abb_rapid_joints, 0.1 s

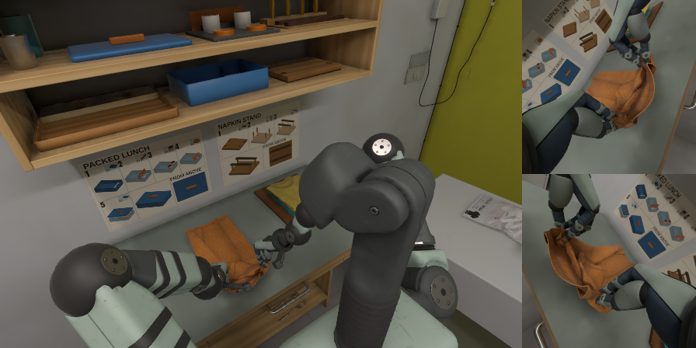R joints 136 23 46 131 34 20 -10, 439 -58 90, 1 10 -99, 94 34 4, 1, tips 13 31 106, 17 44 106, 4 45 105, -11 39 102. L joints 144 19 33 135 20 21 -15, 431 73 91, 3 -9 -100, -92 40 -6, 0, tips 7 -36 103, 16 -45 106, 3 -49 104, -11 -40 102. Torso joints 663. Base. Camera -69 216 800, 72 -41 -55, -53 -85 -6
T_ROB_R: MoveAbsJ [136.1,23.2,45.5,131.5,34.4,20.1,-10.1], vmax, fine, tool0;
T_ROB_R: g_MoveTo 0.6;
T_ROB_R: Set_thumb [12.7,31.5,105.9];
T_ROB_R: Set_index [16.5,44.5,106.1];
T_ROB_R: Set_middle [4.0,44.9,105.1];
T_ROB_R: Set_ring [-11.2,39.2,102.4];
T_ROB_L: MoveAbsJ [144.3,19.5,32.9,134.7,20.2,20.5,-15.2], vmax, fine, tool0;
T_ROB_L: g_MoveTo 0.0;
T_ROB_L: Set_thumb [7.1,-36.2,103.5];
T_ROB_L: Set_index [16.0,-45.4,106.3];
T_ROB_L: Set_middle [3.4,-49.1,104.0];
T_ROB_L: Set_ring [-10.9,-39.9,102.3];
Set_torso [663.5];
Set_base [0.0,0.0,0.0];

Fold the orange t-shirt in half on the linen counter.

T_ROB_R: MoveAbsJ [137.9,23.5,46.1,129.6,34.9,16.8,-10.3], vmax, fine, tool0;
T_ROB_R: g_MoveTo 0.0;
T_ROB_R: Set_thumb [14.2,54.3,97.1];
T_ROB_R: Set_index [16.7,32.0,101.0];
T_ROB_R: Set_middle [4.1,39.9,102.7];
T_ROB_R: Set_ring [-10.9,38.2,101.9];
T_ROB_L: MoveAbsJ [146.2,19.3,33.4,133.1,21.1,17.8,-13.7], vmax, fine, tool0;
T_ROB_L: Set_thumb [14.4,-51.3,97.9];
T_ROB_L: Set_index [16.1,-30.0,100.1];
T_ROB_L: Set_middle [3.6,-47.2,103.1];
